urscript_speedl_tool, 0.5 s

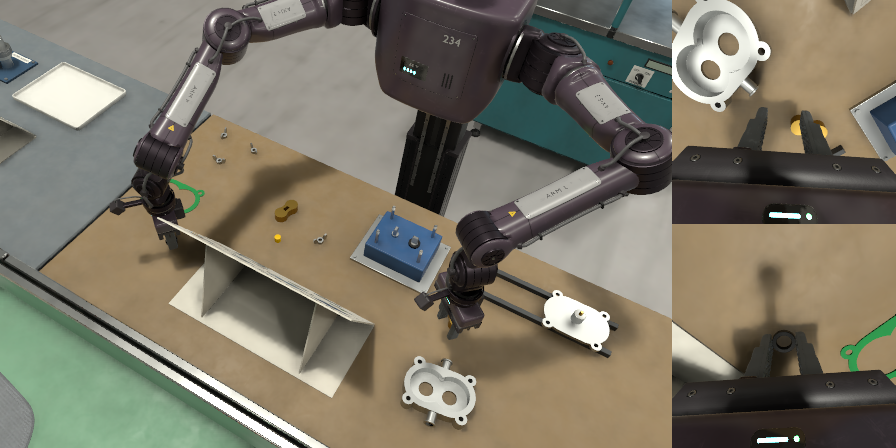R -333 1055 772, 0 100 0, -39 0 92, 27. L 285 994 533, 0 100 0, -30 0 95, 38. Base. Camera 1088, 4 78 62, 100 -5 0

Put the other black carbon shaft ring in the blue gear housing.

speedl(in_tool([-0.001, -0.003, -0.001, 0.00, 0.00, 0.00]), a=5) # right
rq_move(203) # right
speedl(in_tool([-0.002, -0.003, 0.001, 0.00, 0.00, 0.00]), a=5) # left
rq_move(166) # left
set_base([0.000, 0.001, 0.001])
